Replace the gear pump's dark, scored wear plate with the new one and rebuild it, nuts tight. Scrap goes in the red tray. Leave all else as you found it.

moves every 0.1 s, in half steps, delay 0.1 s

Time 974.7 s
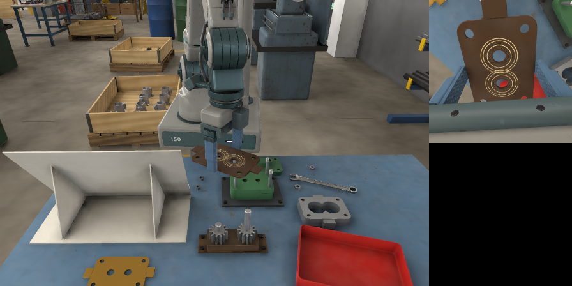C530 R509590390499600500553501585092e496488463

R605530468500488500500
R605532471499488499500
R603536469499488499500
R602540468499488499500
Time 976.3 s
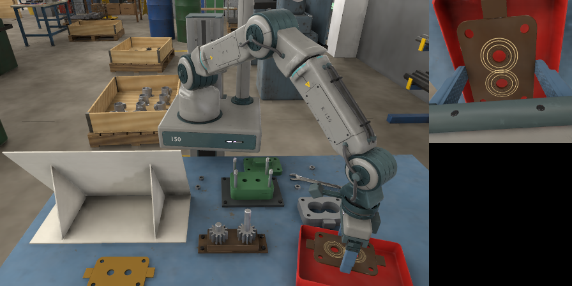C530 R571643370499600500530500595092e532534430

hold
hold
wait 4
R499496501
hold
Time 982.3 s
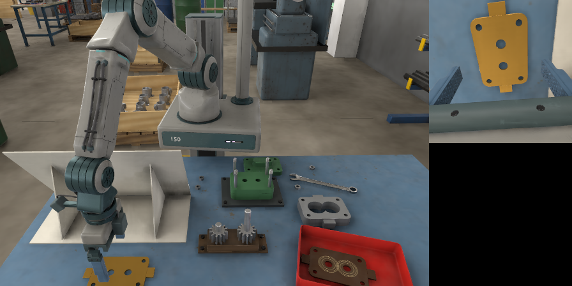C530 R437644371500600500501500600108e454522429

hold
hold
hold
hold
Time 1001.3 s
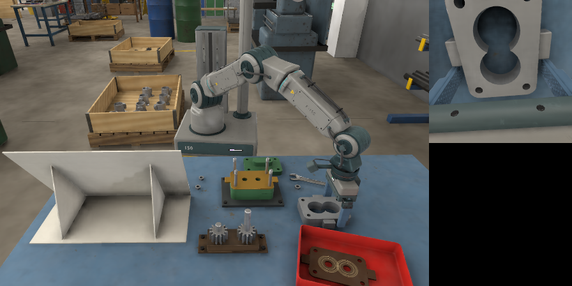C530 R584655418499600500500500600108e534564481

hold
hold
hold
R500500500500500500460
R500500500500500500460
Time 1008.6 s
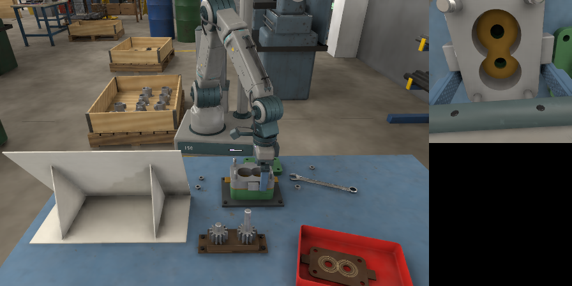C530 R533642444498600500499500600108e503530505

R501446501
R500420500
R499414499
R498424485
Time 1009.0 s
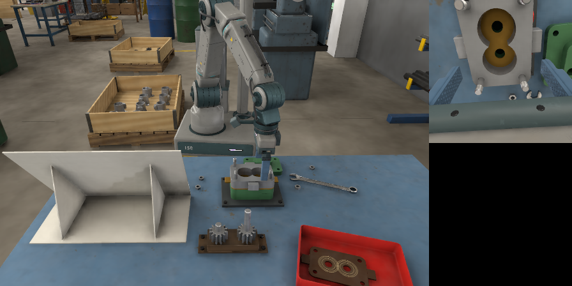C530 R533626444498600500499500600108e501526513

R491446468500500500460
R483468436500500500460
R476480411500500500460
R469492397501500499460
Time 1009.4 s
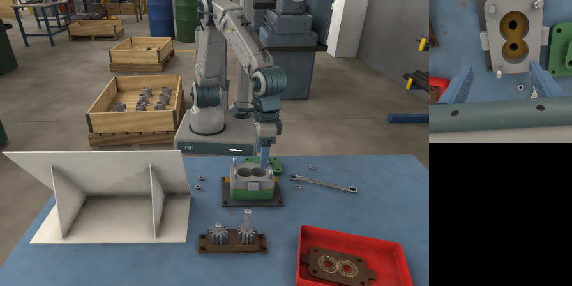C530 R530620432498600500499500600066e501528508

R469500394500500500466
R469508394499500499500
R471510395
R468514395
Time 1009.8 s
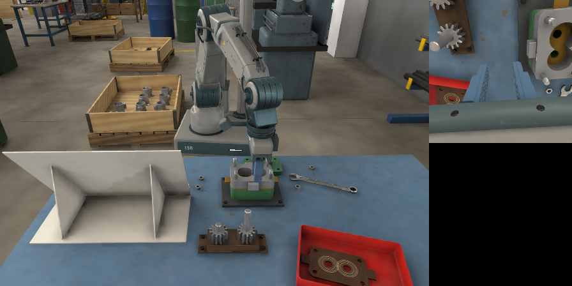C530 R524620410499600500500500600032e500539492

R469514400
R476514419
R483512441
R491506468
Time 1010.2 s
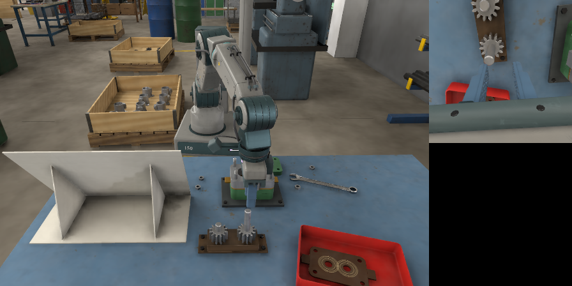C530 R518623393499600500500500600032e500552478

hold
hold
hold
R500516500
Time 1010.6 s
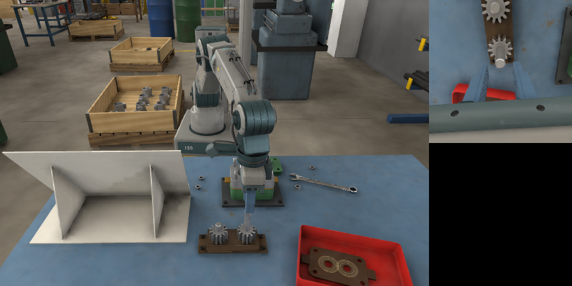C530 R518624392499600500500500600032e500553477

R499534499
R499544499
R500540500
R499532501
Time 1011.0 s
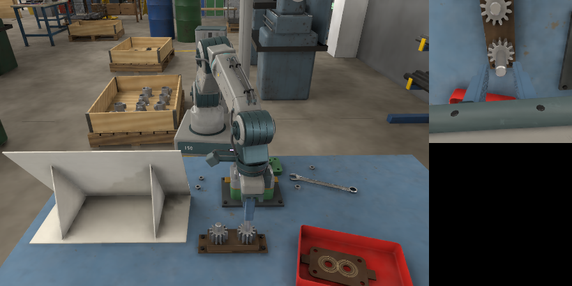C530 R517631392499600500500500600032e500555476

R500524500
hold
R500504500
hold
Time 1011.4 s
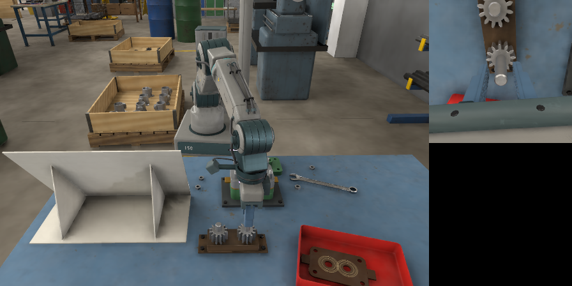C530 R517635392499600500500500600032e500555475

R500500500500500500468
hold
hold
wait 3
R500478500
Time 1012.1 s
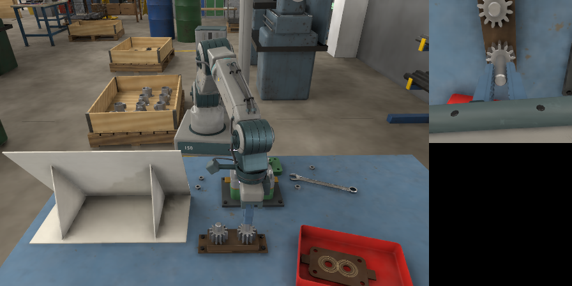C530 R517634392499600500500500600015e500555475

R500454500
R501434501499500499500
R502430510e492480515
R507428528e492462530
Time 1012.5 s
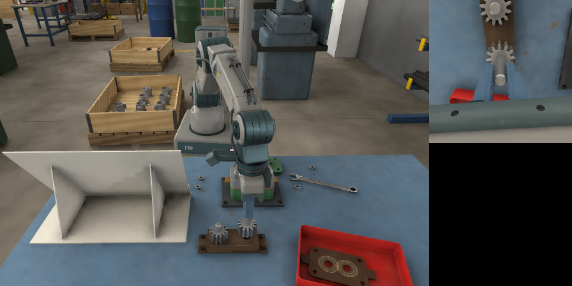C530 R518625392499600500500500600015e500553478

R511430553
R520434577
R523444588
R523452594
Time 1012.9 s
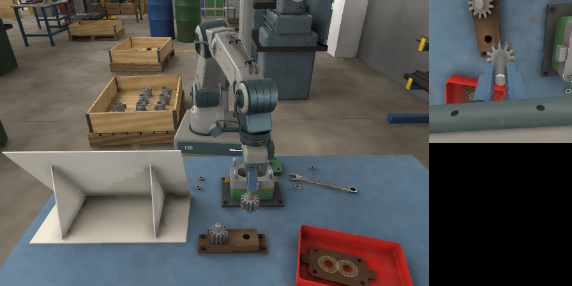C530 R521612404499600499500501600015e499539491

R523458597
R525464601
R525472603
R527482602501500501500
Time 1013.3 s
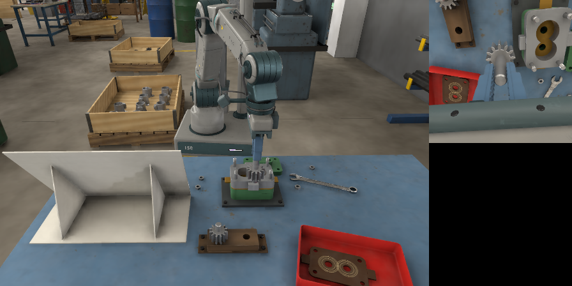C530 R526605424499600499500501600015e499527509

R525492598
R518508578
R513526555
R506548527
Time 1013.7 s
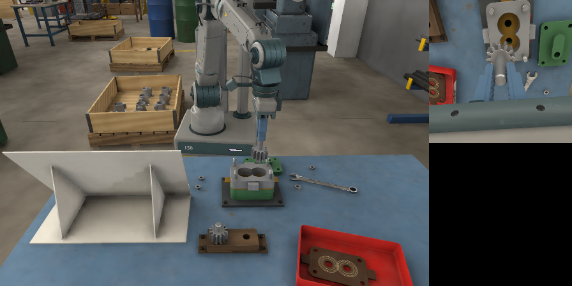C530 R531605442498600499499501600015e499522521

R502562510
R499562501
R499550499
R500528500
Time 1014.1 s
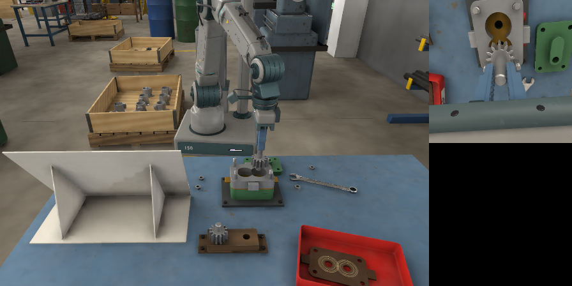C530 R532617444499600500499500600015e500524518

hold
hold
hold
hold
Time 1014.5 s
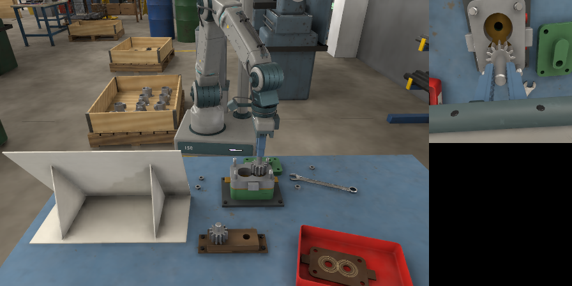C530 R532620444499600500499500600015e500524517

hold
R500504500
R500510500
R499512501
R499510501
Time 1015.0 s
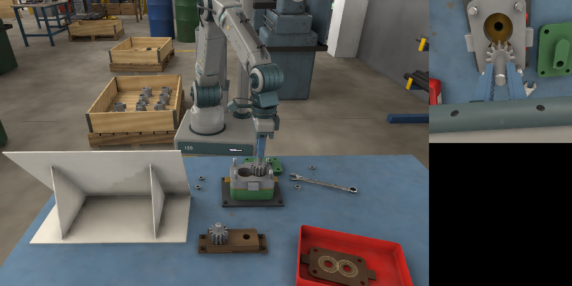C530 R532621444499600500499500600015e500524516

R499506501
hold
hold
hold
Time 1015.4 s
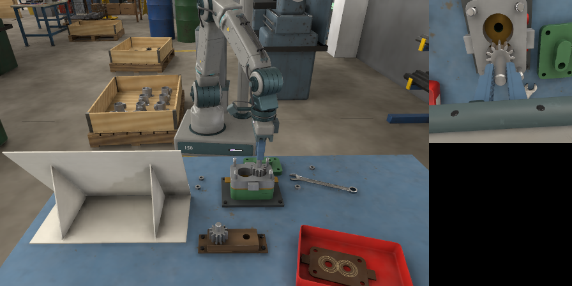C530 R532623444499600500499500600015e500524516

R500508500
R500518500
R500524500
R499522501
R497514500
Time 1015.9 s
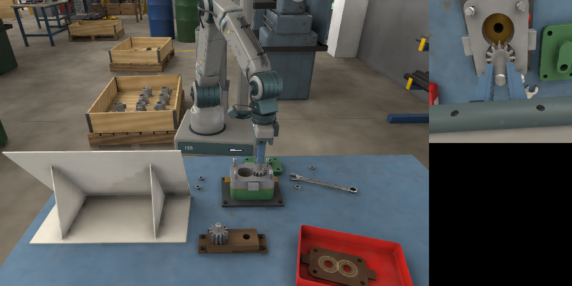C530 R532627444499600500499500600015e501525514

hold
hold
R499502501501500501516
hold
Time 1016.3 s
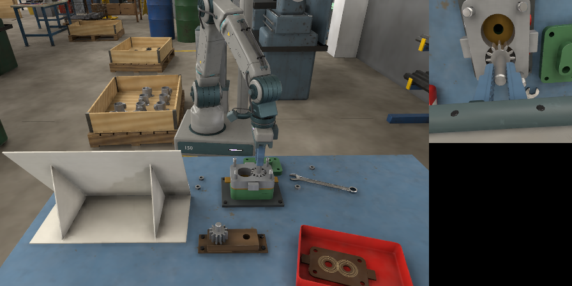C530 R532628444499600500499500600020e501525513

hold
R500500500
hold
hold
R500472500
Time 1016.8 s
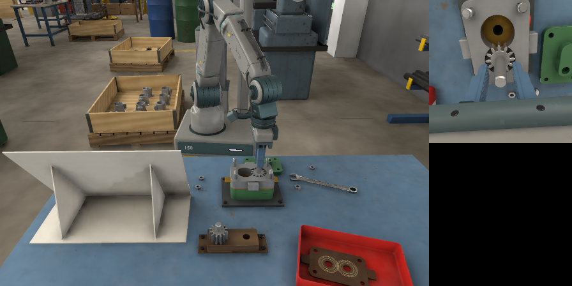C530 R531628444498600501499499600031e501525513

R500444500
R498430496
R492438488
R478460461
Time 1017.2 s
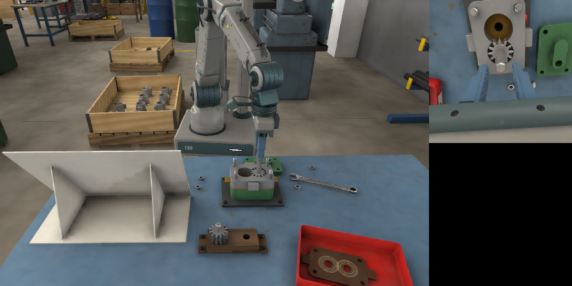C530 R531616443498600500499500600031e500524518

R463482437
R452506416500500500500e487526440
R446522408
R443530405499500499500
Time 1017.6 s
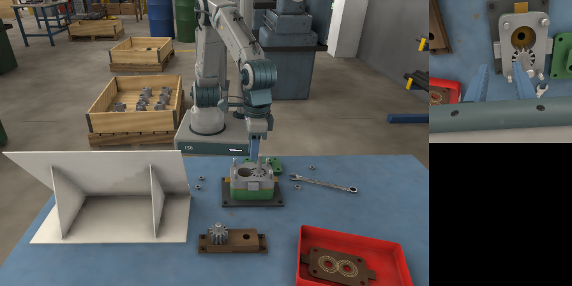C530 R522616428498600500499500600031e497528507

R444534404
R446538405
R444540407
R446542408
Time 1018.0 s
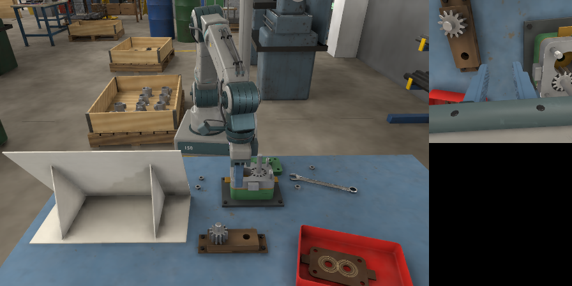C530 R510623408499600500499500600031e495539491

R447542412
R457536429
R469526448
R484512472
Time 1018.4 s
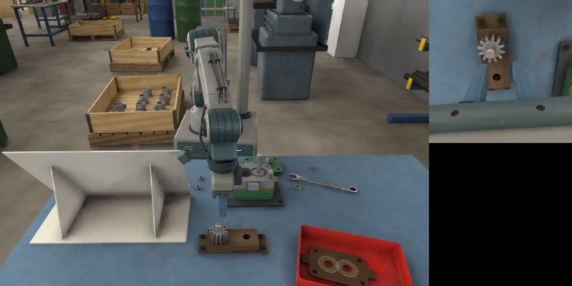C530 R500631393499600500499500600031e492551478

R494504489
R499500499
hold
R500502500
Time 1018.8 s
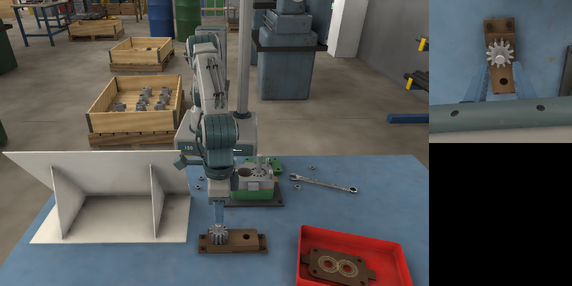C530 R500631392499600500499500600031e492553477

R500516500
R500532500
R499542499
R499542499
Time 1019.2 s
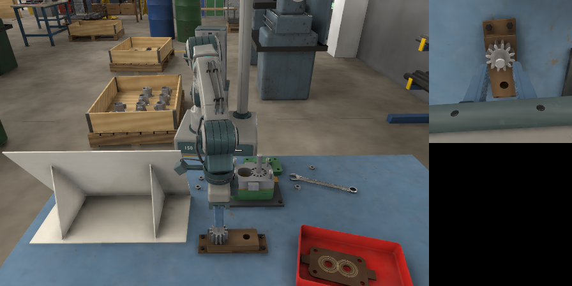C530 R499638392499600500499500600031e492554476

R499534501
R500524500
R500512500
hold
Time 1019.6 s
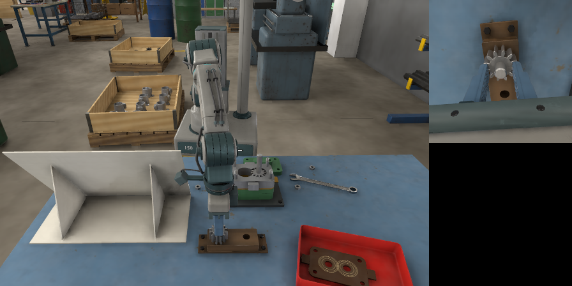C530 R499642392499600500499500600031e492556475

hold
R499500501500500500468
hold
R500500500
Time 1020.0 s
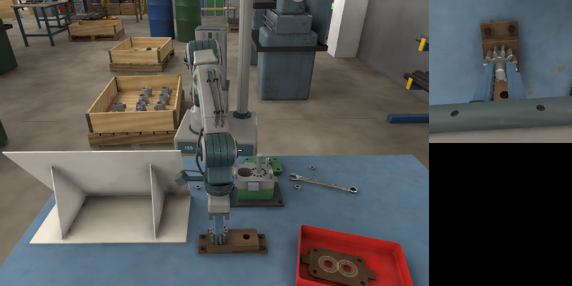C530 R499642392499600500499500600015e492556475

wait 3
R500476500
R500450500
R503430506
R508428518e494466527
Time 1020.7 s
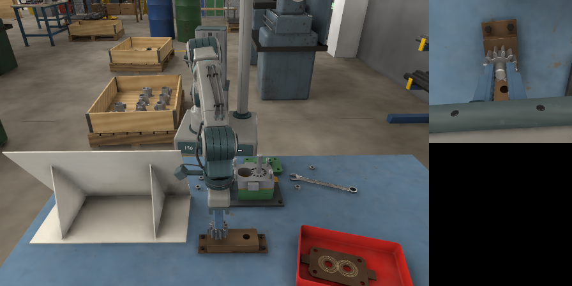C530 R500633392499600500499500600015e492553477

R518426543
R526426569
R537434590
R539446597
